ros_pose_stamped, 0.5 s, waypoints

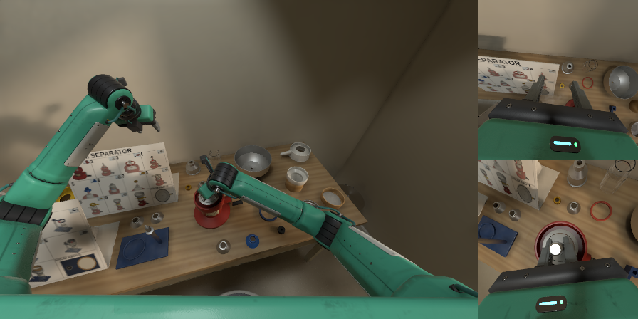R 529 135 177, 35 41 -85, 76 -65 0, 21. L 653 339 390, 50 7 -86, 15 -99 1, 56. Base. Camera 135 2 762, 70 0 -72, 1 -100 0
right_pose: {position: {x: 0.5292, y: 0.1349, z: 0.1772}, orientation: {x: -0.873, y: -0.400, z: -0.251, w: 0.117}}
right_gripper: {position: 0.0214}
left_pose: {position: {x: 0.6526, y: 0.3386, z: 0.3899}, orientation: {x: -0.962, y: -0.076, z: -0.262, w: 0.017}}
left_gripper: {position: 0.0555}
base: {forward: 0.0000, left: 0.0000, turn_left: 0.000}

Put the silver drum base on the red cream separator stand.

right_pose: {position: {x: 0.5282, y: 0.1352, z: 0.1746}, orientation: {x: -0.839, y: -0.470, z: -0.240, w: 0.135}}
right_gripper: {position: 0.0103}
left_pose: {position: {x: 0.6538, y: 0.3392, z: 0.3890}, orientation: {x: -0.962, y: -0.071, z: -0.264, w: 0.015}}
base: {forward: 0.0003, left: -0.0006, turn_left: 0.000}
